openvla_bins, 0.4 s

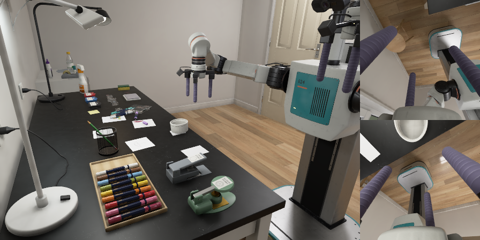R 86 -115 1149, 0 93 36, -72 -25 65, 113. L 386 -88 543, 0 93 36, -44 -33 84, 116. Camera 488, 0 -93 -36

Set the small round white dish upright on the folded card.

done
